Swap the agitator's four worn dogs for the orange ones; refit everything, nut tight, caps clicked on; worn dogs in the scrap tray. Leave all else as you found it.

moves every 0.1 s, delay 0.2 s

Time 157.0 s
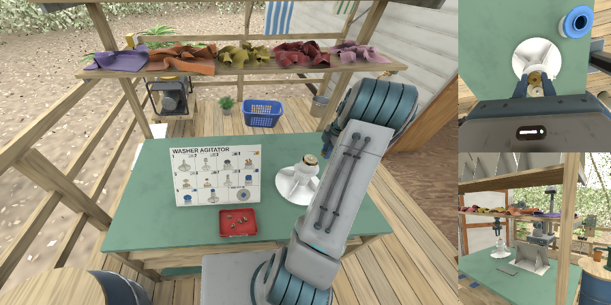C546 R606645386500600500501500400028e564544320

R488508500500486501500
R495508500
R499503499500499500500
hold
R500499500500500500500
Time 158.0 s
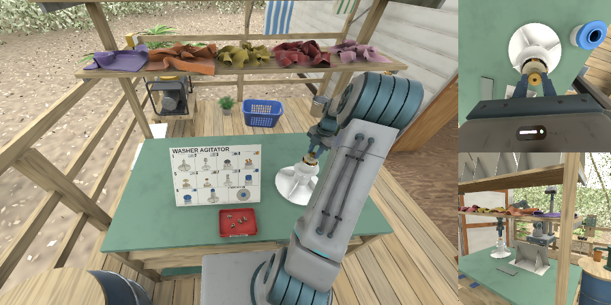C546 R594646386500600500544500410028e562542317

R500505499
R500505499
R500503500
hold
hold
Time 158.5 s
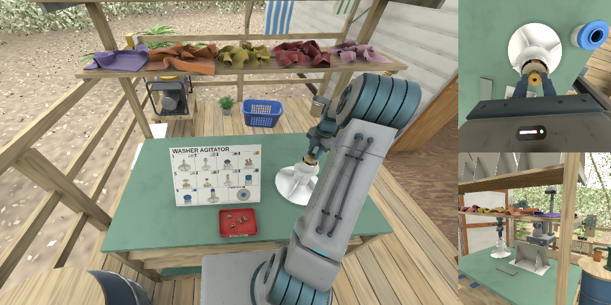C546 R595648386500600500543500410028e563542318

R500502500500523500500
R499502500500545500500
R499501500499556500500
R499501500499557500500
R499501501500557500500
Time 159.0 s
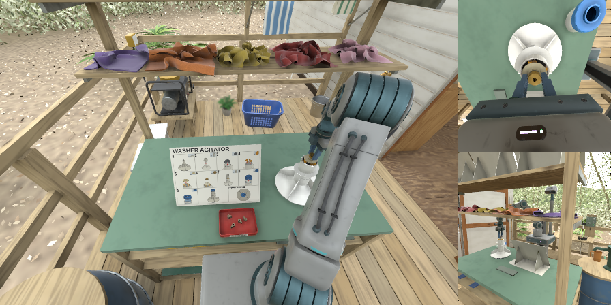C546 R595648386500600500504500400028e561542319

R499501501500557500500
R500501501500557501500e483503510
R500501501500557501500
R500501501499557500500
R500501501499557500500
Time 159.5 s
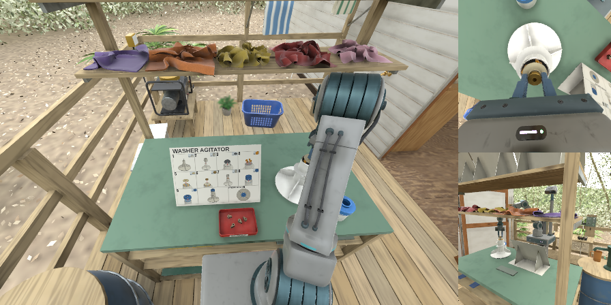C546 R595648386500600500416500445028e553543323

R500501501500557500500
R500501502500557500500
R501501502500556500500
R501501502500556500500
R501501501500557500500
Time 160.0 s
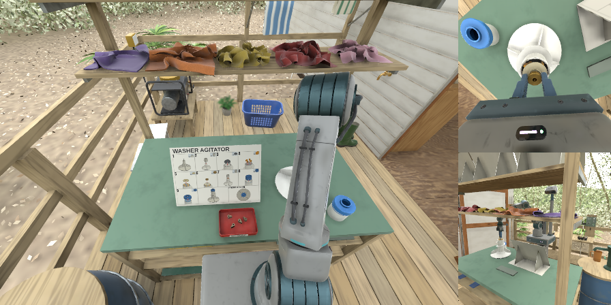C546 R594648386500600499410501543028e545545327

R501501501500557500500e483509511
R501501501500557500500
R502501501500557500500
R502501501500557500500
R502501501500557500500
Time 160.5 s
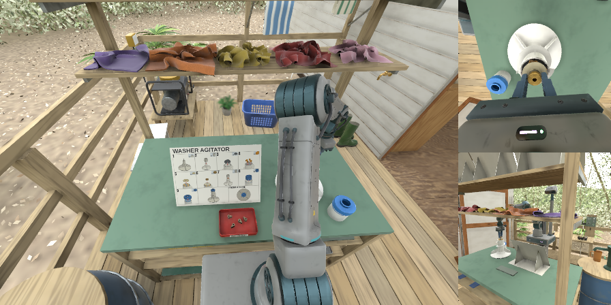C546 R594648386500600500490500599028e537549332

R502501500500557500500e483513512
R502501500500557500500
R502501500499557500500
R502502500499557500500
R502502500499557500500
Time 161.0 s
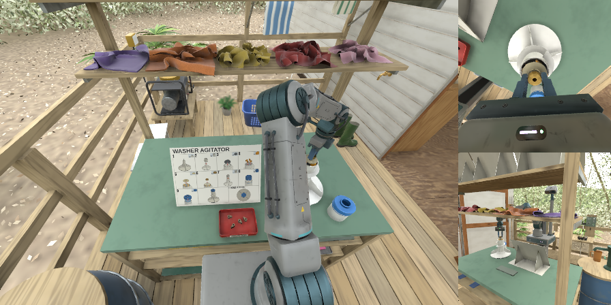C546 R594648386500600500580500560028e529555337

R502501500499553500500
R501501500500534500500e491512507
R501501500500513500500
hold
hold
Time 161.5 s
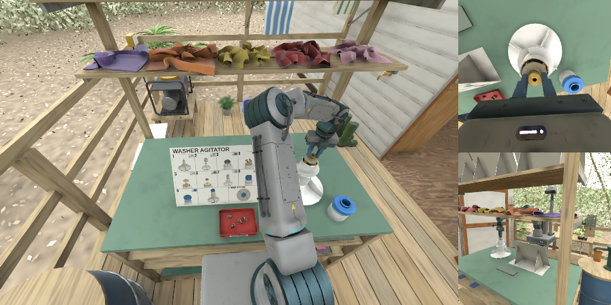C546 R594648386500600500599500484028e523561342

R501502499500500500511
hold
R501501500
hold
R500499500500489500500
R500499500500468500500
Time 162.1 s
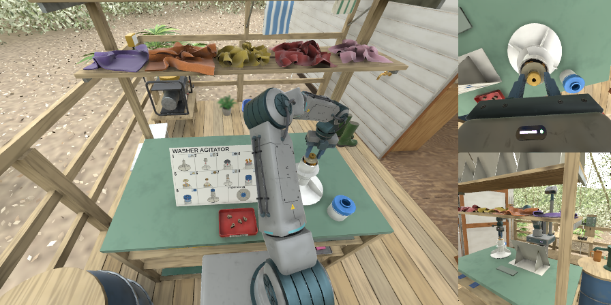C546 R594648386500600500599500484039e523562342

R500499500500452499500
R500500500500447499500
R500500499500447500500
R500499500500446500500e513488491
R500499500500446500500
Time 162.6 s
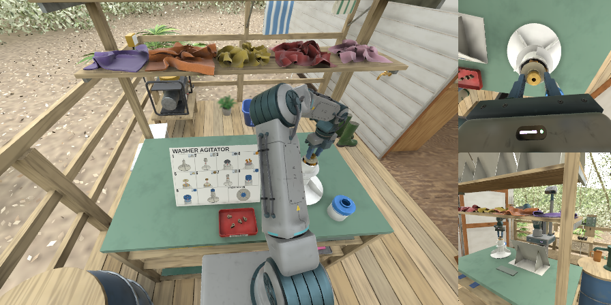C546 R594648386500600500591500541039e527557339

R499500500500447500500
R500500500500447500500
R501500500500446500500
R500499500500446500500
R499500500500447500500e512492492
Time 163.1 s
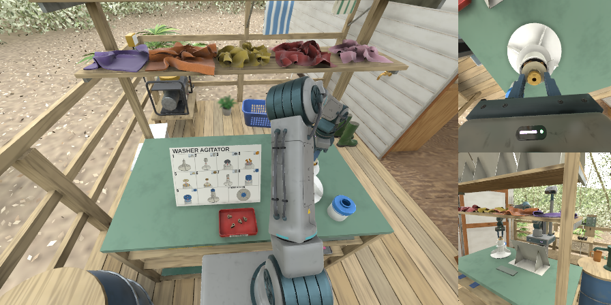C546 R594648386500600500517500599039e534551334

R499500499500447500500
R500500500500446500500
R501499500500446500500
R500500500500447500500
R500500500501447500500
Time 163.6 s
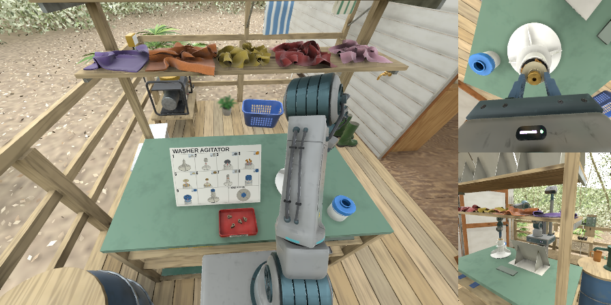C546 R594648386500600500428501569039e542547329

R500500500500447500500
R500499500500447500500e511497494
R500499500500446500500
R499500499500446500500
R500500500500447500500
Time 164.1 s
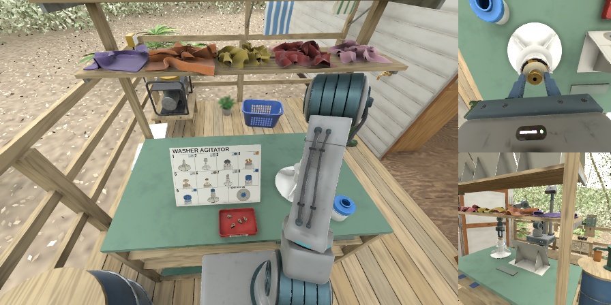C546 R594648386500600500402500479039e549544325

R500500500500447500500
R500500500501446500500
R500500499501446500500
R500500500500447500500
R500500500500458500500
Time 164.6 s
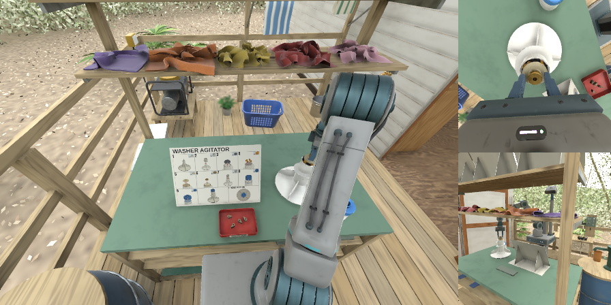C546 R594648386500600500463500407039e557543321

R500500500500479500500
hold
hold
R500500501500500500461
R500500500
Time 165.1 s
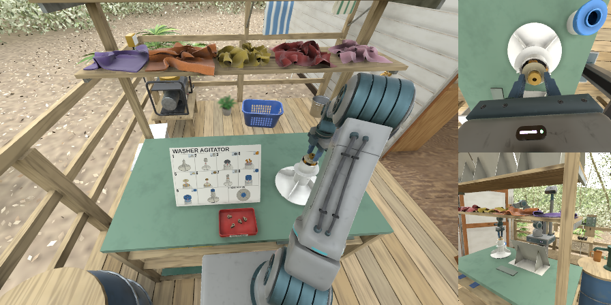C546 R594648386500600500520500402039e561543319

hold
hold
R500500500500513500500
R500500500500534500500
R500500500500550500500e484501508
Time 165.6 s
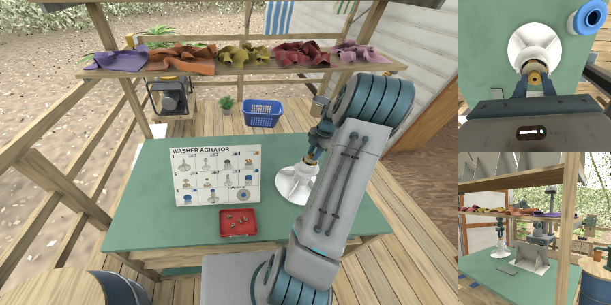C546 R594648386500600500518499402029e561543319

R500500500500556500500
R500500500500557500500
R500500500500557500500
R500500500500556500500
R500500500500556500500
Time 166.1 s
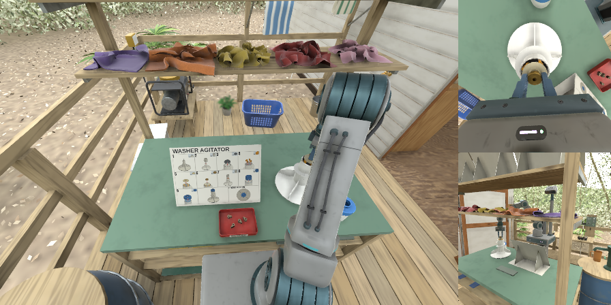C546 R594648386500600500433500426029e555543322

R500500500500556500500
R500500500500557501500
R500500500500557501500e484506510
R500500500500556500500
R500501500500556500500
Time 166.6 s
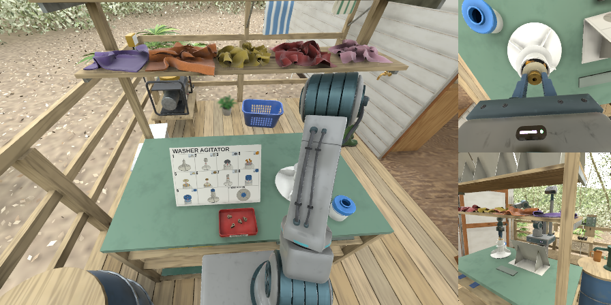C546 R594648386500600500402500520029e547544326

R500501500500557501500
R501501500500557501500
R501501500500556501500
R501501500500556500500
R501501500500557500500e482512512
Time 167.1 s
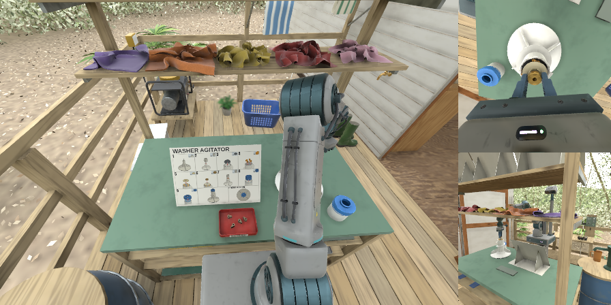C546 R594648386500600500466500594029e539548331

R501501500500557500500
R501501500499556500500
R501501500499556500500
R501501500499557500500
R501501500500557500500
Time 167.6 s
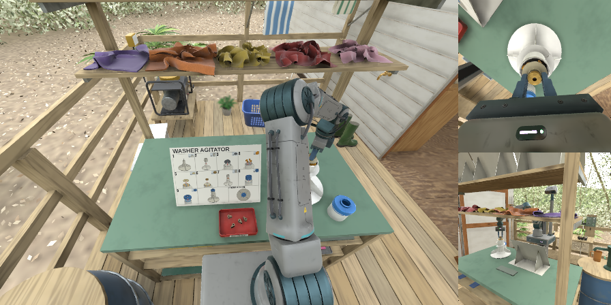C546 R594648386500600500563500578029e531553336

R501501500500556500500e485517512
R501501500500556500500
R501501500499557500500
R501501500500557500500
R501501500500557500500
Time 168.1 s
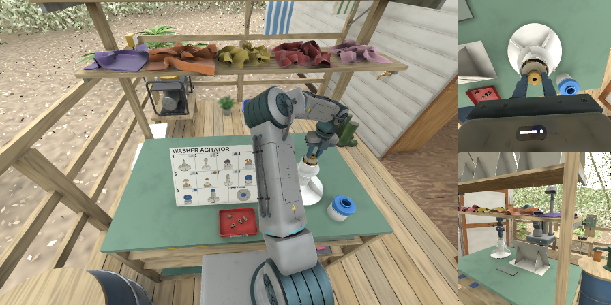C546 R594648386500600500599500486029e523561341

R501501500500544500500
R501501500500522500500
hold
hold
R501501500500500500510
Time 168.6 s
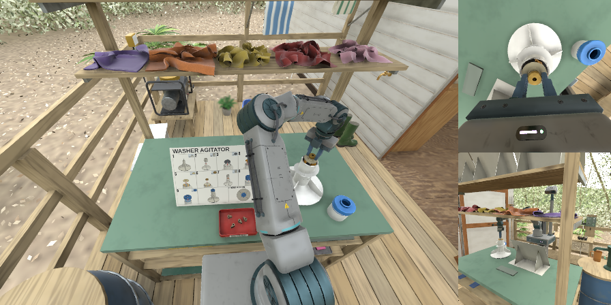C546 R594648386500600500566500425029e519567345

hold
R501501500500496500500e501502501
R500500500500477500500e504496498
R500500500500456500500
R500499499500446500500
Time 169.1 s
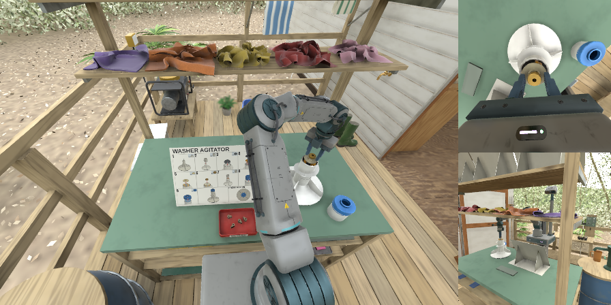C546 R594648386501600500569499428039e519567345

R500500499500444500500
R499500500500444500500e511486492
R500500500500444500500
R500499500500444500500
R501499500500444500500
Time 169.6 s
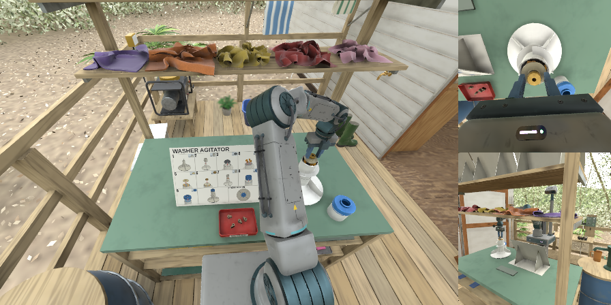C546 R594648386500600500598500517039e524560341

R500499500500444500500
R499500500500444500500
R500500500501444500500e513489491
R500500500501444500500
R500500500500444500500
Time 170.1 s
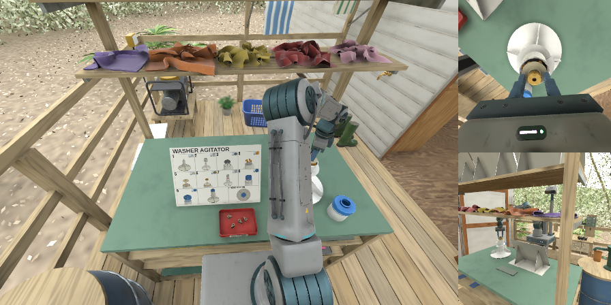C546 R594648386500600500536500593039e532552336

R500499500500444500500
R500499500500444500500
R500500500500444500500
R500500500500444500500
R500500499500444500500
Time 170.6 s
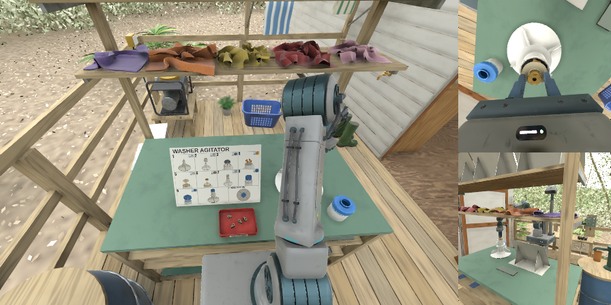C546 R594648386500600500440500580039e540548331

R500499500500444500500e512495492
R500500500500444500500
R500500500500445500500
R500500500501445500500
R500499500501444500500
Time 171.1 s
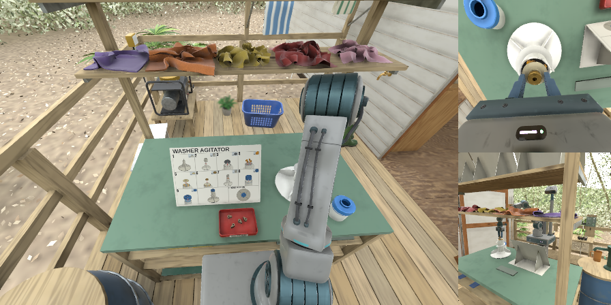C546 R594649386500600499400500490039e548545326

R500500500500444500500
R500500500500444500500
R500500500500444500500
R500499499501444500500e511499493
R499499500501448500500
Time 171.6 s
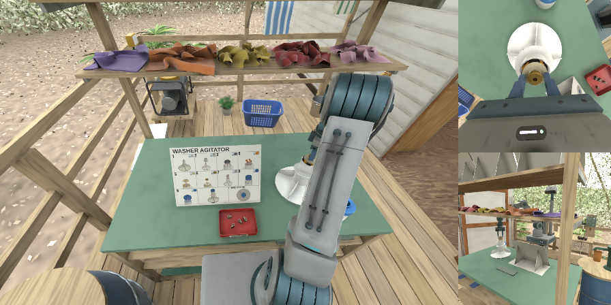C546 R594649386500600499456499410039e556543322

R499500500500467500500
R500500500500487500500
hold
R500500500500500500461
hold
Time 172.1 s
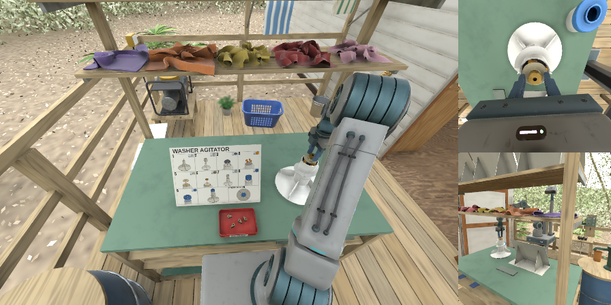C546 R594648386500600500515500401039e560543319

hold
hold
R500500500500504500500
R500500500500523500500
R500501500500544500500
R500501500500555500500
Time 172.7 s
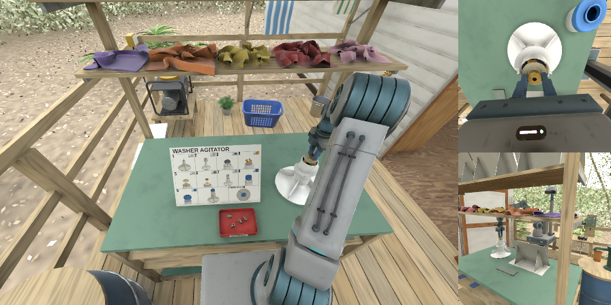C546 R594648386500600500510500400029e559543320

R500501500500556500500
R500501500499556500500
R500501500499557500500
R500501500500557500500
R500501500500557500500e483504510
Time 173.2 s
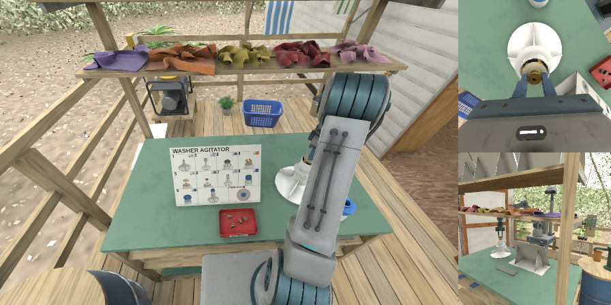C546 R594648386500600500430500429029e554543323

R500501500500556501500
R500501500500556501500
R500501500500557501500
R500501500500557501500
R500501500500556501500
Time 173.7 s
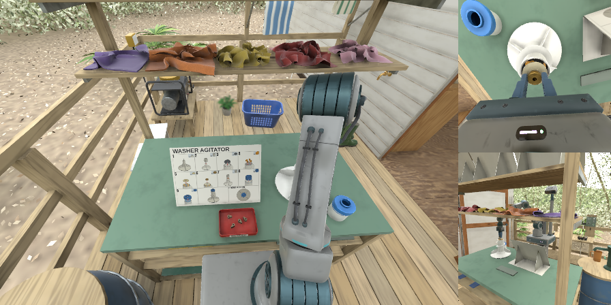C546 R594648386500600500403500524029e546545327

R500501500500556501500e483509511
R500501500500557501500
R500501500500557500500
R500501500500556500500
R500501500500556500500
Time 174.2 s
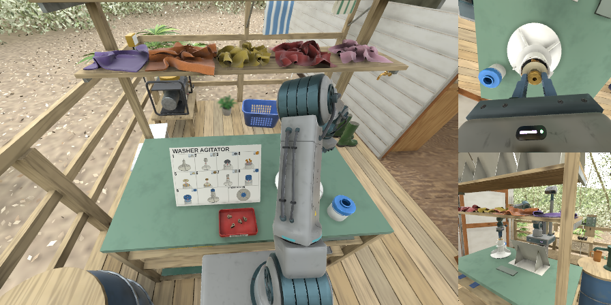C546 R594648386500600500471500596029e538549332

R500501500500557500500
R500501500500557500500
R501501500500556500500e485516513
R501501500500556501500
R501501500499557501500
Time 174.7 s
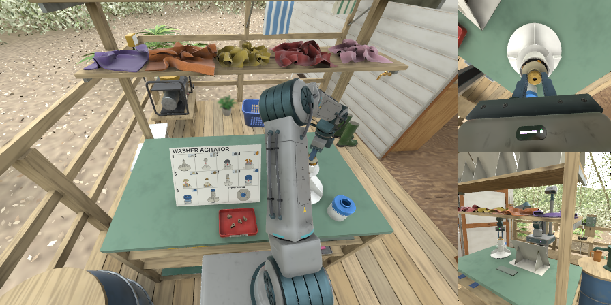C546 R594648386500600500574500567029e528555338

R501501500499557500500
R501501500499556500500
R501501500500556500500e487518511
R501501500500557500500
R501501500500553500500
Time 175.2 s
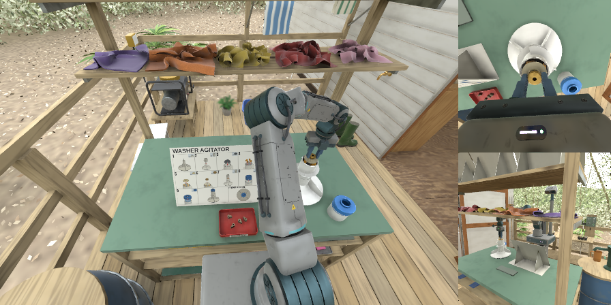C546 R594648386500600500598500482029e523562342

R501501500500534500500
hold
hold
hold
R501501500500500500510
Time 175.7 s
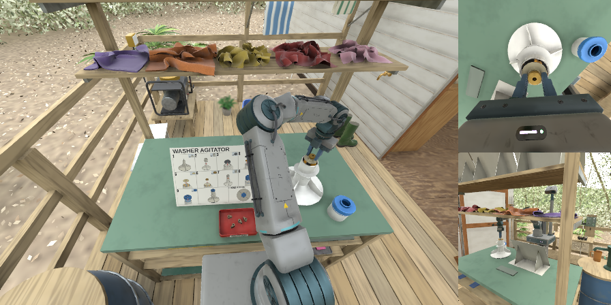C546 R594648386500600500562500422029e519568346

hold
hold
hold
R500500500500487500500
R500500500500466500500
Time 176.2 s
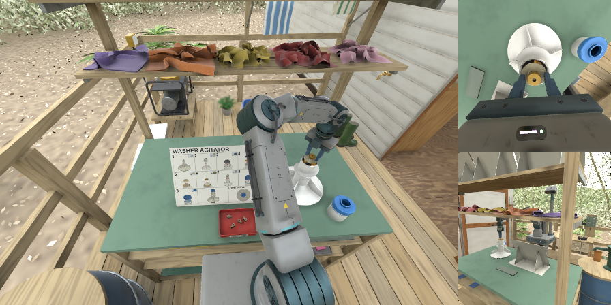C546 R594649386500600500562500422039e519568346

R500500500500450500500e508487493
R500500500500444500500
R500500500500443500500
R500499500500444500500
R500499499501444500500
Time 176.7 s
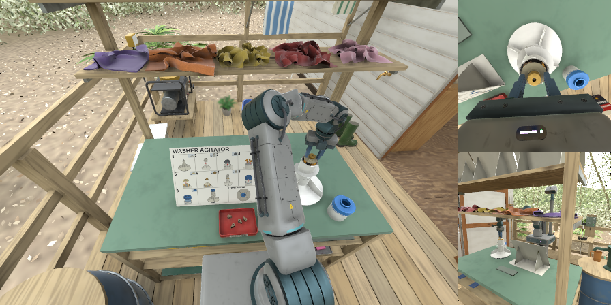C546 R594649386500600499599500483039e522563343

R499500500501444500500e511487491
R500500500500444500500
R500500500500444499500
R500499500500443500500
R500499500500443500500
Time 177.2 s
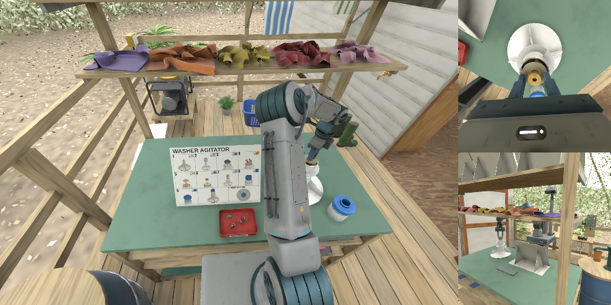C546 R594649386500600500566500575039e529555338

R500500500500444500500
R500500500500444500500
R500500500500444500500
R500499500500444500500e513493491
R500500500500444500500
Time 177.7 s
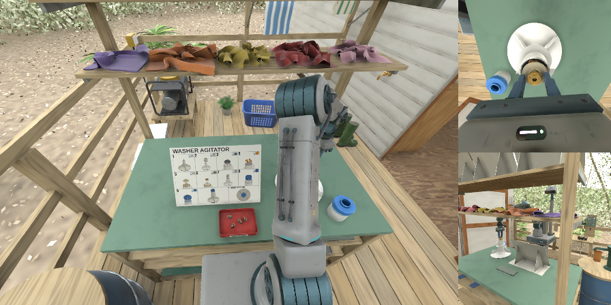C546 R594649386500600500469500595039e537549332

R499500500500444500500
R500500500500443500500
R500499500501443500500
R500499500500444500500
R500500499500444500500
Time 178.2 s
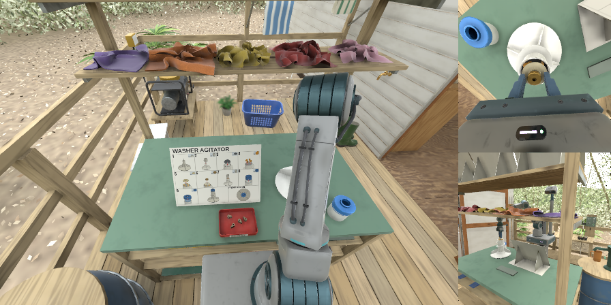C546 R594649386500600500403500523039e545545328

R500500500500444500500e512497494
R500500500500444500500
R500500500500444500500
R500500500500444500500
R500499500501444500500
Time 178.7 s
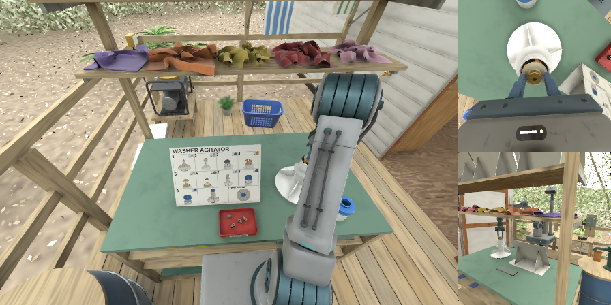C546 R594649386500600499430500429039e553544324

R500499500501443500500
R500500499500456500500
R500500500500478500500
hold
hold
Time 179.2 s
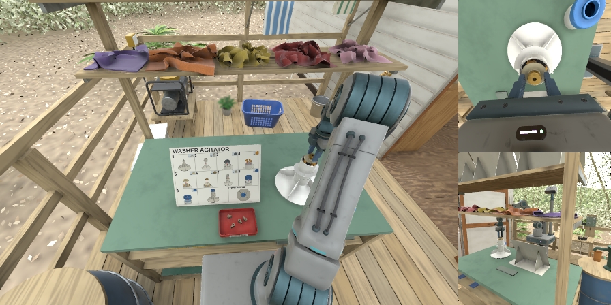C546 R594649386500600500512500401039e560543320

R500500500500500500461
hold
hold
hold
R500500500500513500500
R500500500500535500500
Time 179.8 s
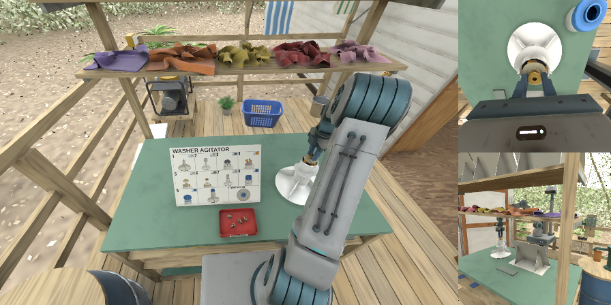C546 R594649386500600500514500401029e561543320

R500501500500550500500e485501508
R500501500500556500500
R500501500500556500500
R500501500500556500500
R500501500500557500500
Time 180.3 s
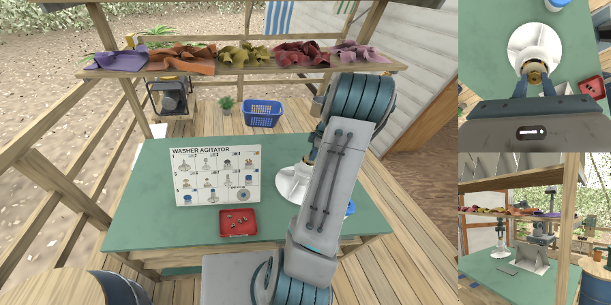C546 R594649386500600500453500412029e556543322

R500501500499557500500
R500501500499557501500
R500501500500556501500e483505510
R500501500500556500500
R500501500500557500500
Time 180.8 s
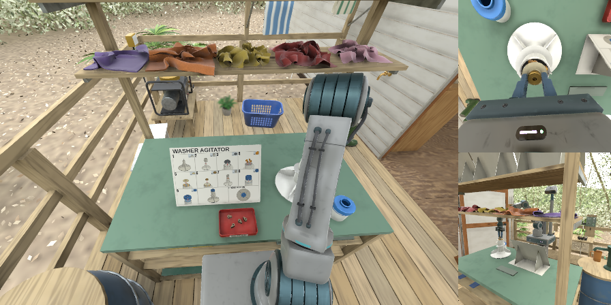C546 R594649386500600500400500495029e548544326

R500501500500557501500
R500501500500556501500
R500501500500556500500
R500501500500557500500
R500501500500557500500
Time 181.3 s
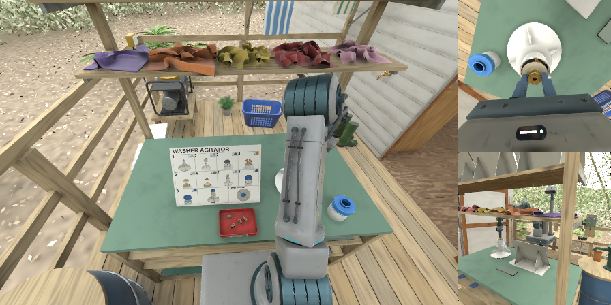C546 R594649386500600500444500583029e540548331

R500501500500556500500e483513511
R500501500500556501500
R500501500500557501500
R500501500500557500500
R500501500499556500500
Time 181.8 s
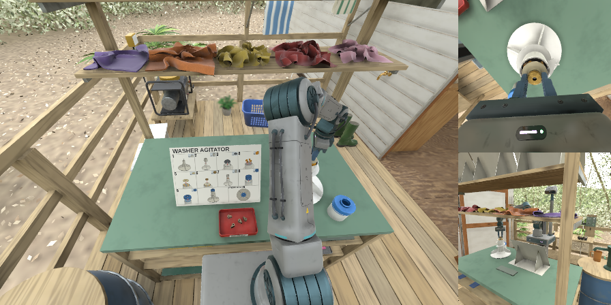C546 R594648386500600500542500591029e532552336

R500501501499556500500e485517513
R500501501500556500500
R501501501500557500500
R501501501500557500500
R501501501500556500500e489519511
